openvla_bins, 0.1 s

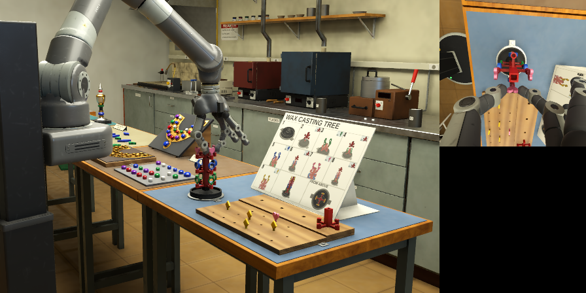R -26 0 1695, 2 98 21, 83 -14 54, 21, tips 0 -24 176, 30 116 164, 0 21 178, -30 116 164. Base. Camera 480, 1 -98 -19

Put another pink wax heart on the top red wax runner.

128 128 128 128 128 128 29 128 128 128 128 128 128 128 129 129 128 128 128 128 128 128
